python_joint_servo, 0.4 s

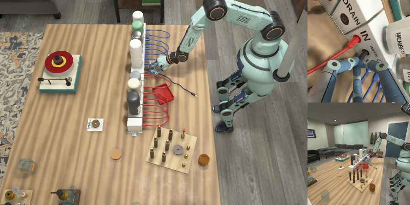R joints -7 51 106 16 -33 53, 632 42 48, 75 -5 -66, 27 -88 38, 0, tips 0 -7 145, 0 4 141, -12 2 143. Torso joints 285. Base. Camera 608 1108 1469, 0 -50 -87, -100 0 0
arm.servo_j([-0.115, 0.891, 1.846, 0.275, -0.581, 0.919])
arm.gripper.move(0.000)
arm.move_thumb(0.000, -0.007, 0.145)
arm.move_index(0.000, 0.004, 0.141)
arm.move_middle(-0.012, 0.002, 0.143)
torso.move(0.285)
base.move(0.000, 0.000, 0.000)

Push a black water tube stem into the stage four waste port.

arm.servo_j([-0.118, 0.891, 1.854, 0.276, -0.590, 0.921])
arm.move_thumb(0.000, 0.001, 0.140)
arm.move_index(0.004, 0.003, 0.141)
arm.move_middle(0.003, -0.002, 0.134)
